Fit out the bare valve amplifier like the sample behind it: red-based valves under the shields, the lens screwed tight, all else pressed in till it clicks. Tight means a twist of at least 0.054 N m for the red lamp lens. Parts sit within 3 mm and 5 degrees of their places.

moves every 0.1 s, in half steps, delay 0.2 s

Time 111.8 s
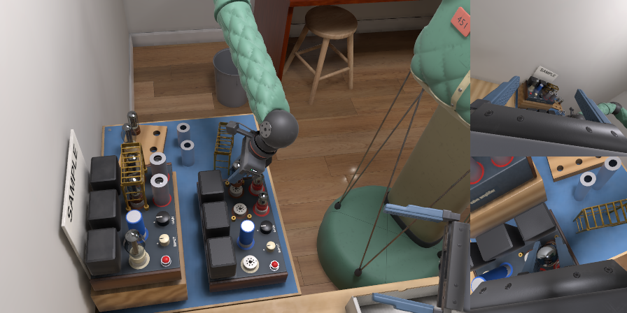C551 R508734423455589504509500600028e504647538 L555635321404512526520460589110e733613295

R501504503
R501504503
R501502503
R501502503
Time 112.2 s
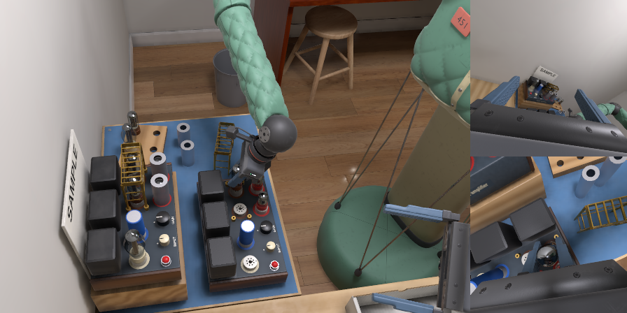C551 R508737423455589504509500600028e504649538 L555635321404512526520460589110e733613295

hold
hold
hold
R501502503
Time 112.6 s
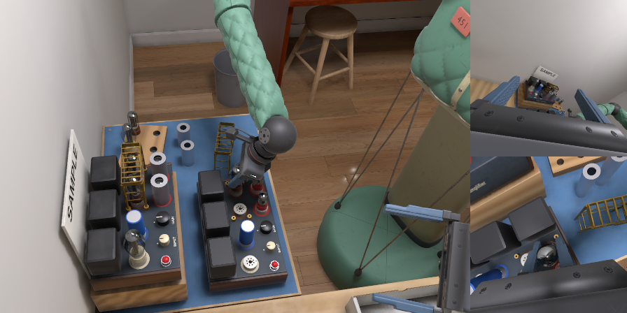C551 R508738423455589504509500600028e504649538 L555635321404512526520460589110e733613295

R499508502
R499514502
R498514503
R498518503499502502500
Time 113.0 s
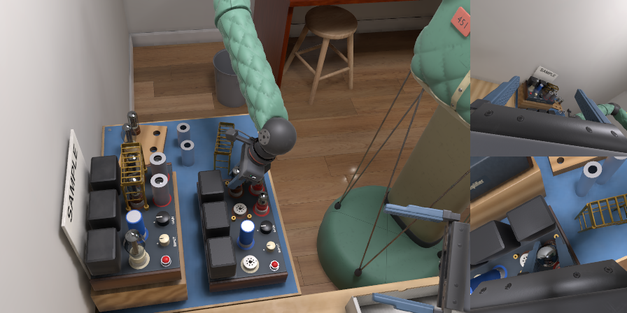C551 R508740423455589504509500600028e504650537 L555635321404512526520460589110e733613295

R495524504
R495526504
R495522504
R496514502
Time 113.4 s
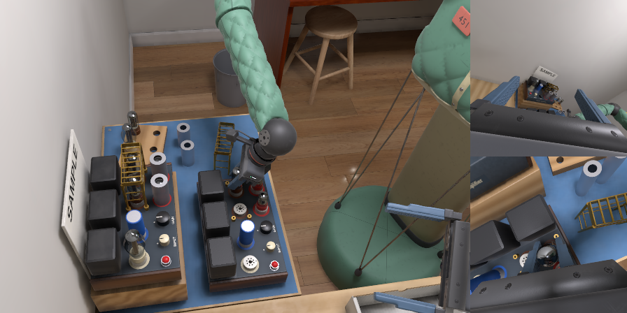C551 R508740423455589504510500600028e504651537 L556635321404511526520460589110e733613295

R498506503
R499500504
R501496503
R501494503
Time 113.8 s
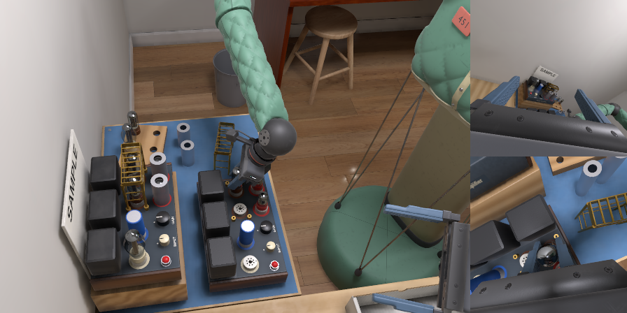C551 R508740423455589504510500600028e504651537 L555635321404512526520460589110e733613295

hold
hold
hold
R502496504
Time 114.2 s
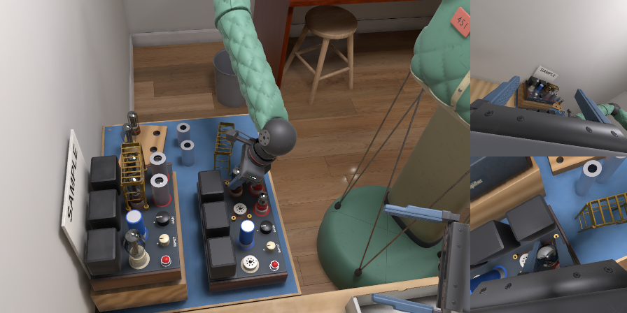C551 R508740423455589504510500600028e504650537 L555635321404512526520460589110e733613295

hold
R501496503500500500500
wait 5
R501496503500500500515
hold
hold
R502498504
